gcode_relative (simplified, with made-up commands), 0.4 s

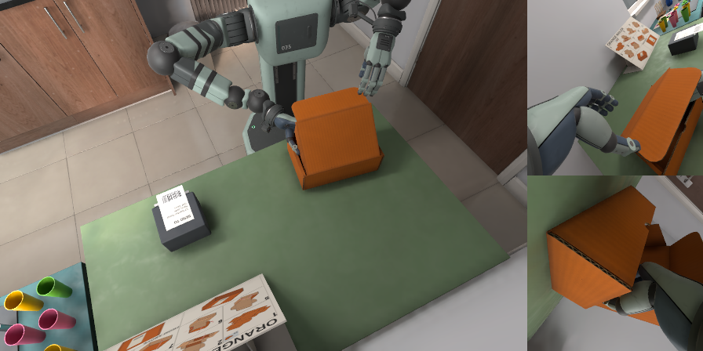R 564 -110 87, 97 -10 -23, 13 99 11, 0, tips 14 33 104, 19 43 104, 4 46 103, -10 53 101. L 508 65 242, 9 -26 -96, -91 36 -18, 64, tips 12 -1 104, 18 -77 105, 3 -77 105, -11 -78 102. Base. Camera 1057 -263 821, -51 4 -86, 22 97 -9

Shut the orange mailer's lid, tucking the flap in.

T1 M100 (thumb) 1.4 0.1 -0.8
T2 G91 G1 X9.1 Y-47.1 Z-9.5 A-4.8 B10.6 C11.4 S64.1
